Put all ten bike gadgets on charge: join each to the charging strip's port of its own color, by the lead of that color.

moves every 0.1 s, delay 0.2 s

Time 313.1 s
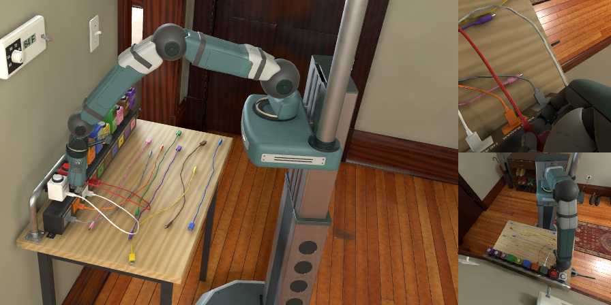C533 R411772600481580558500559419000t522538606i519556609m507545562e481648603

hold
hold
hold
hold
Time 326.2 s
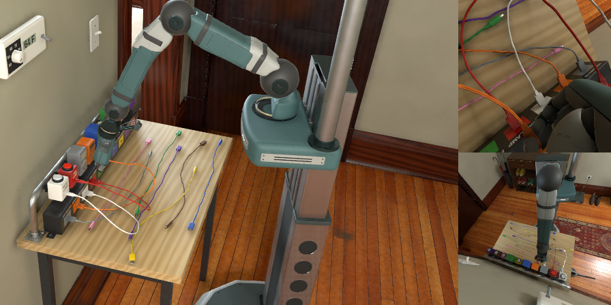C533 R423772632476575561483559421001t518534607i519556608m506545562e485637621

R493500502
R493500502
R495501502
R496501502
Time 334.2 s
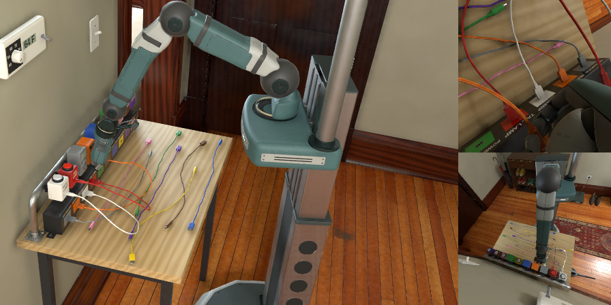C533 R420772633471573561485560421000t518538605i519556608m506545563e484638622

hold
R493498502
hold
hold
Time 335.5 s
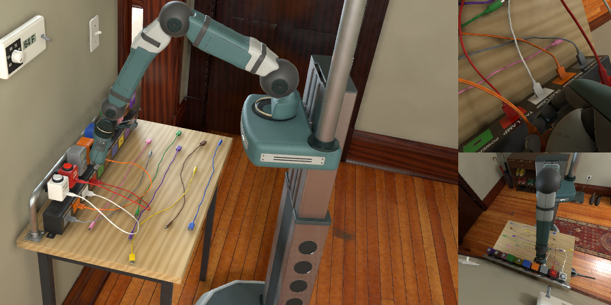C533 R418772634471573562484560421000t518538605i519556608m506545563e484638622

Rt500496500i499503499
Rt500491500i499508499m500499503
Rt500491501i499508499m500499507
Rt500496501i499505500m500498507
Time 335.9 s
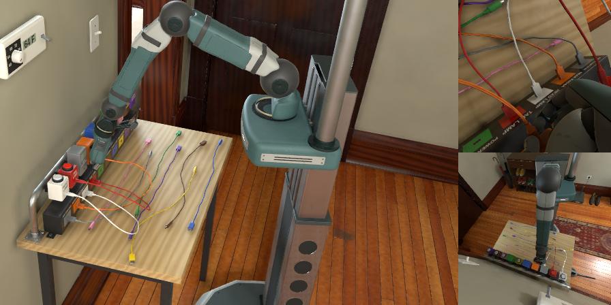C533 R418772634471573562484560421002t518535605i519560609m506545563e484638622

Rm500500506
Ri500499500m500500504
Rm500500503
Rm500500502
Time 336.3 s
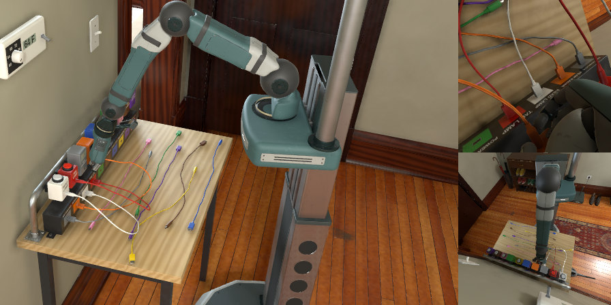C533 R418772633471573562484560421012t518528607i518567608m506543571e484638622

hold
R504499500
R509496499
R518490497500499500500
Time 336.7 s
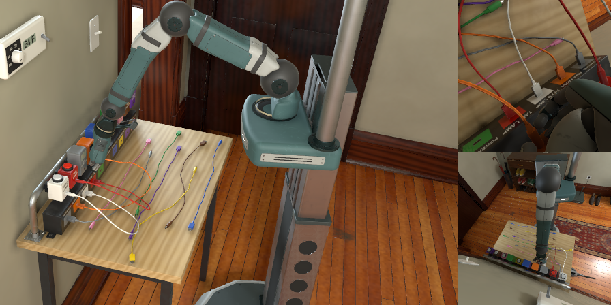C533 R419772633471573562484560421011t518529607i518566608m506544574e484638622

R527484495
R536481493500499500500
R544480491500499500500
R549482493499500500500
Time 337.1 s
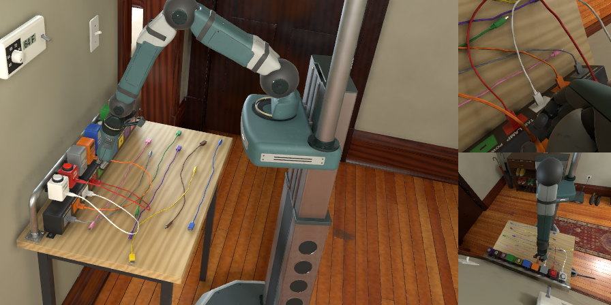C533 R426767632470573561485560421011t518529607i518566608m506544574e487632621

R552484497499503501500
R548491508497511503500
R540501524495520506500
R530510536494527508500
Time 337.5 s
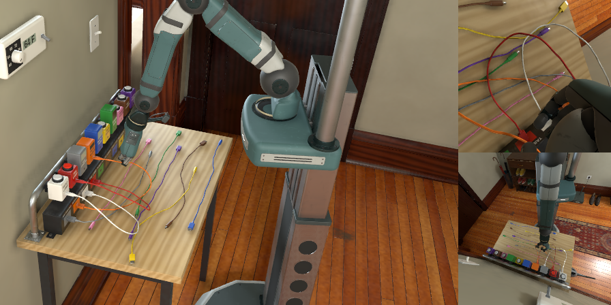C533 R446760630471573561482559421011t518529607i518566608m506544574e495620620

R522515541493530509500
R517517543493530509500
R514518544493529510500
R513519545493529510500
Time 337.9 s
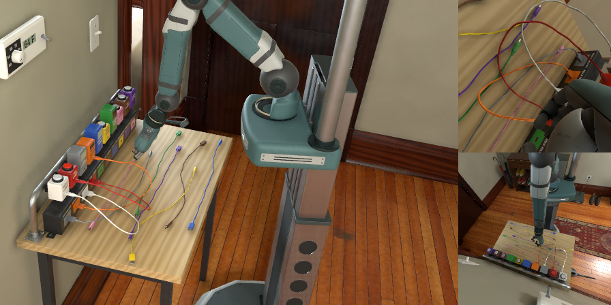C533 R457764643486577563447548430011t518529607i518566608m506544574e496620628

R512521546493529511500
R510522547493529512500
R510524548493529513500
R509525548493528513500
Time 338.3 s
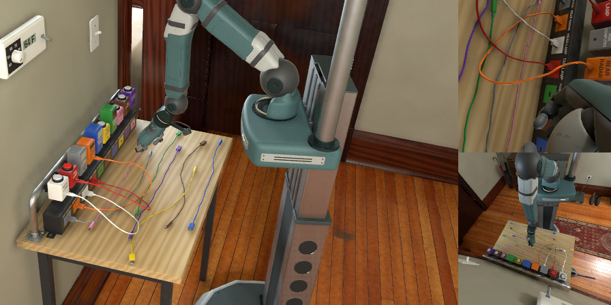C533 R461772660501582557416532456011t518529607i518566608m506544574e494628641

R509526549493527514500
R508526547494525514500
R507524543495522513500
R507519535496517510500
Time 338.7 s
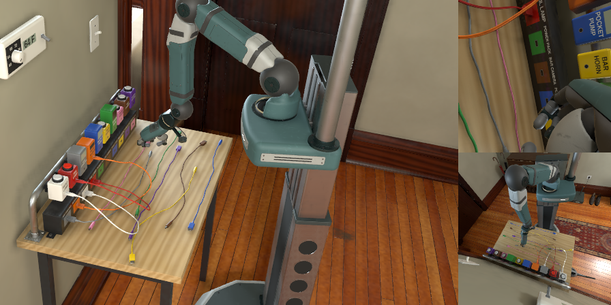C533 R462782677507588547401512491011t518529607i518566608m506544574e493640655

R506512525497511507500
R506507516499506504500
R506503510
hold
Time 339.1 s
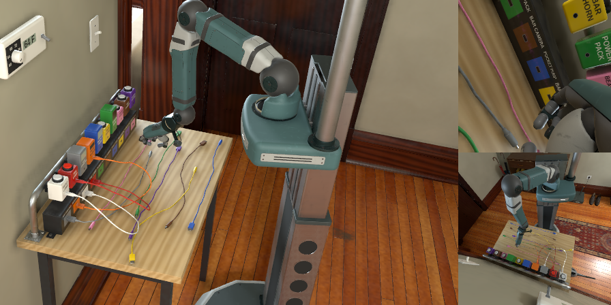C533 R462789687505592540401500513011t518529607i518566608m506544574e494650664

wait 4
R507500506
R508501507
R508501508
hold
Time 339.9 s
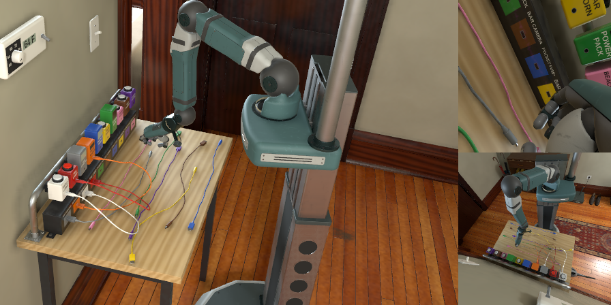C533 R463789688505591540401499514011t518529607i518566608m506544574e494651665

hold
hold
R503504508
R499509511
R495517515499500500500
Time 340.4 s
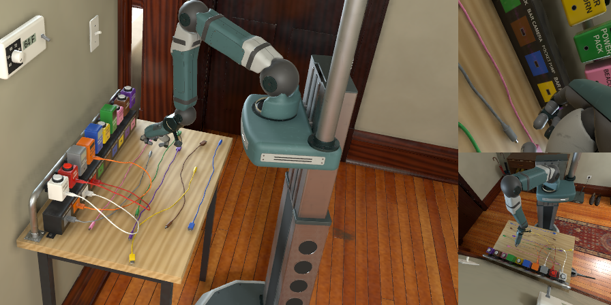C533 R463789689505591541401500514011t518529607i518566608m506544574e494651666

R493523518
R496525515
R500523510
R503518506
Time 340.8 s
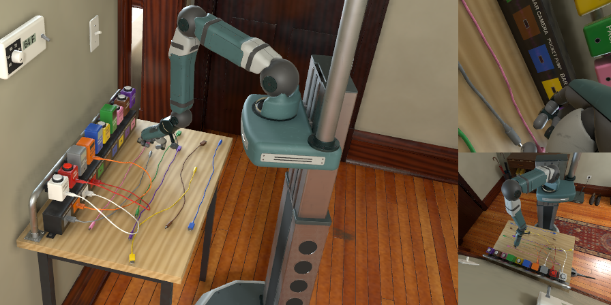C533 R459796692506591540401500515011t518529607i518566608m506544574e494657667

R505513505
R505509505
R505506505
hold
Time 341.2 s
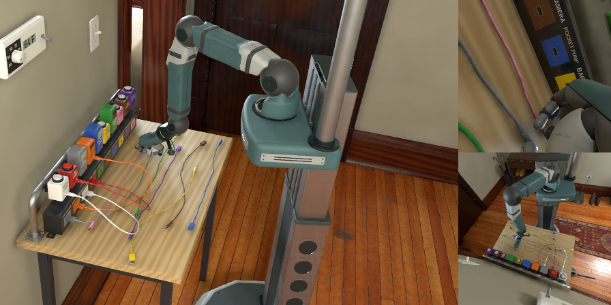C533 R458803694506591540401500515011t518529607i518566608m506544574e493665668

R506502504
hold
hold
Rt500505500i500495500
hold
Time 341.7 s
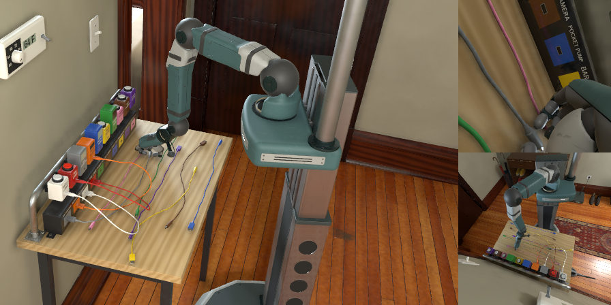C533 R458805694506591540401500515011t518529607i518566608m506544574e492666668

R506501505i501495500
Ri501495501
Rt500501500
Rt500502500i500495500
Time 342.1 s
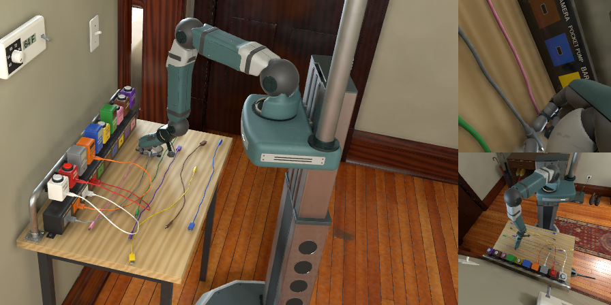C533 R458805693506591540401500515005t518533607i518561607m506544574e492666668

Rt500503500i500495500
Rt500499500i500499500
Rt500501498i500498498
Rt501503497i501496497m500500497
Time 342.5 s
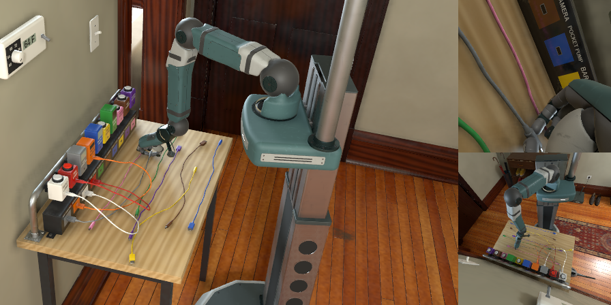C533 R458804693506591540401500515001t518534607i518557608m507544574e492666668

Rt501505497i501495497
Rm500500497
Ri501495499m500500497
Rt500502499i501497499m500500497
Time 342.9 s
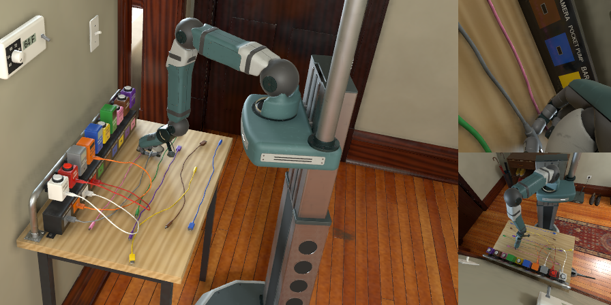C533 R458805693506591540401500515000t518535606i519556607m507544571e492666668

Rm500500497
Rm500500497
Rt500503499i500496499m500500497
Rt500504498i500496498m500500497
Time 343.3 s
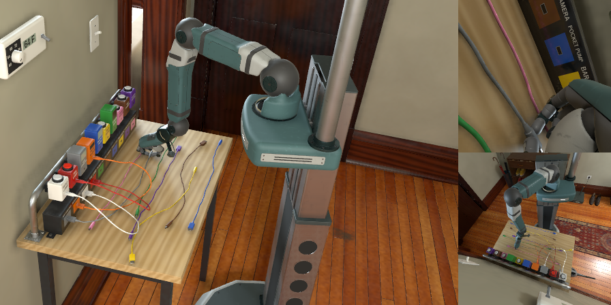C533 R458804694506591540401500515000t518534606i519556607m507544567e492666668

Ri501495498m500501498
R506500505t500506497i501494497
R508496504t501510495i502491495m500501499
R511491501500499500500t500509496i501492495
